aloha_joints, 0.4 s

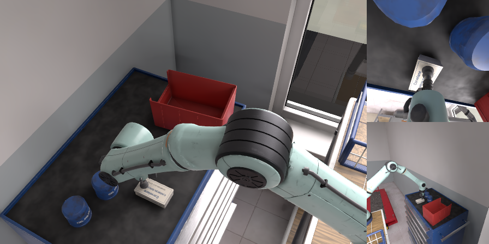R joints 76 47 -8 87 9 47 -31, 286 -679 30, 0 0 -100, -84 -55 0, 0. Camera 650 -317 890, -55 -33 -77, -47 88 -4
[1.325, 0.824, -0.147, 1.514, 0.150, 0.814, -0.537, 0.00]

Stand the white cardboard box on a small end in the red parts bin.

[1.327, 0.835, -0.146, 1.513, 0.152, 0.804, -0.538, 0.00]
